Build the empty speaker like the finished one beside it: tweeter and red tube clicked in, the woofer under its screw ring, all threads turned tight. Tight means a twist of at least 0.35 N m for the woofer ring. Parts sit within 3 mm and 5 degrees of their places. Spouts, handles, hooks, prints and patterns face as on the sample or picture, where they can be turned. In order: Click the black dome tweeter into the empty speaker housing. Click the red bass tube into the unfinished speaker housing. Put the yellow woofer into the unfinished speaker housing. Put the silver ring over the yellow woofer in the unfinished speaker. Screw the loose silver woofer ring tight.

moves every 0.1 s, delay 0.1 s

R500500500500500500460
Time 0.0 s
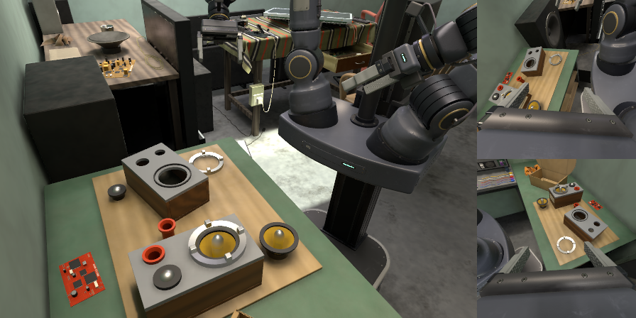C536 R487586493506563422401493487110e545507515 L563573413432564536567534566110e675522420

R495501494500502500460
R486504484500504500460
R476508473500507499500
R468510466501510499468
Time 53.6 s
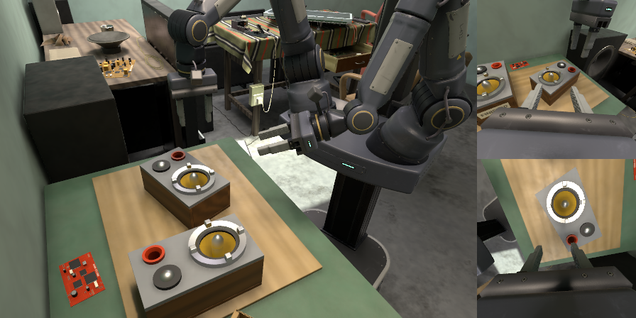C536 R472606432500600500406500467057e521514484 L512608411408537509509500600057e592514419

hold
hold
hold
hold
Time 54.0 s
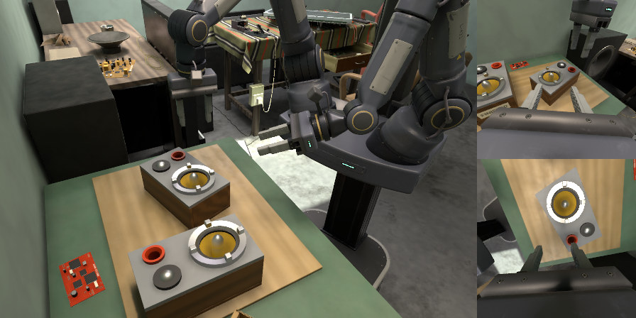C536 R472606432500600500406500467057e521514484 L512608411408537509509500600057e592514419

done
